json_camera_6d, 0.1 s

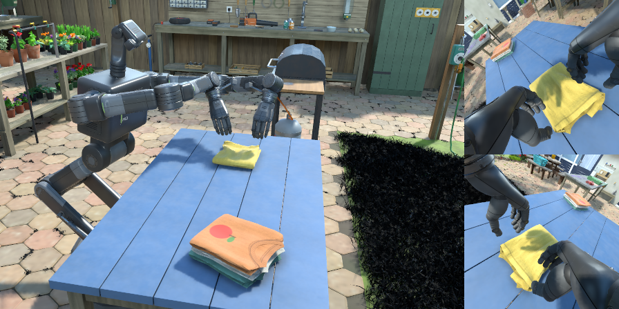R -21 -112 1711, 21 81 54, 21 50 -84, 36, tips 15 21 124, 21 72 125, 4 72 125, -12 72 121, -27 75 109. L 111 -95 1680, -7 83 56, 35 -50 79, 36, tips 15 -21 124, 21 -72 125, 4 -72 125, -12 -73 122, -28 -75 109. Base. Camera 708, 2 -91 -42
{"right": {"position": [-0.021, -0.112, 1.711], "rotation": [0.954, -0.292, 0.063, 0.209, 0.500, -0.840], "gripper": 0.036, "thumb": [0.015, 0.021, 0.124], "index": [0.021, 0.072, 0.125], "middle": [0.004, 0.072, 0.125], "ring": [-0.012, 0.072, 0.121], "little": [-0.027, 0.075, 0.109]}, "left": {"position": [0.111, -0.095, 1.680], "rotation": [-0.935, -0.248, 0.255, 0.349, -0.503, 0.791], "gripper": 0.036, "thumb": [0.015, -0.021, 0.124], "index": [0.021, -0.072, 0.125], "middle": [0.004, -0.072, 0.125], "ring": [-0.012, -0.073, 0.122], "little": [-0.028, -0.075, 0.109]}, "base": [0.000, 0.000, 0.000]}

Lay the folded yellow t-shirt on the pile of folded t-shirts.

{"right": {"position": [-0.023, -0.110, 1.705], "rotation": [0.954, -0.294, 0.060, 0.208, 0.507, -0.836], "gripper": 0.036, "thumb": [0.015, 0.021, 0.124], "index": [0.021, 0.072, 0.125], "middle": [0.004, 0.072, 0.125], "ring": [-0.012, 0.072, 0.121], "little": [-0.027, 0.075, 0.109]}, "left": {"position": [0.108, -0.093, 1.674], "rotation": [-0.934, -0.249, 0.256, 0.351, -0.510, 0.786], "gripper": 0.036, "thumb": [0.015, -0.021, 0.124], "index": [0.021, -0.072, 0.125], "middle": [0.004, -0.073, 0.125], "ring": [-0.013, -0.073, 0.122], "little": [-0.028, -0.075, 0.109]}, "base": [0.004, -0.031, -0.025]}
